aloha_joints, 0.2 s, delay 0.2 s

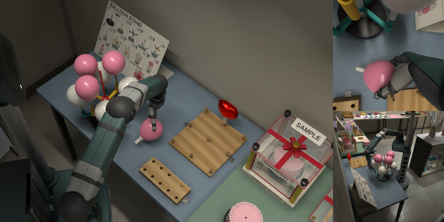R joints -56 64 64 60 -28, 375 457 76, -12 -69 -72, 3 72 -69, 86, tips 15 -3 125, 21 98 125, 4 97 126. Torso joints 637. Base. Camera 243 -533 1597, 11 57 -82, 98 -18 1
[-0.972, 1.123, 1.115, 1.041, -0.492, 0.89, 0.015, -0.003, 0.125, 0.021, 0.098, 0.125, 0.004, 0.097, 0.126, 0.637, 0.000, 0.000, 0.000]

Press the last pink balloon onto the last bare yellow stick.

[-0.987, 0.917, 1.224, 1.086, -0.514, 0.72, 0.015, 0.008, 0.126, 0.020, 0.089, 0.127, 0.004, 0.092, 0.126, 0.638, 0.000, 0.000, 0.000]
